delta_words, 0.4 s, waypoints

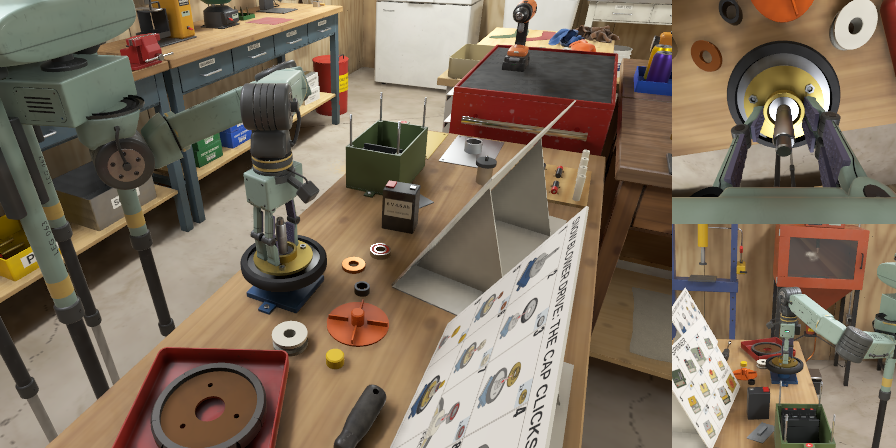R -106 474 703, 0 100 0, -61 0 -79, 48. Base. Camera 570, -1 53 85, 100 2 0

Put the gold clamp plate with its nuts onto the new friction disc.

R down 5 tipaway 0 close 9 B500500500
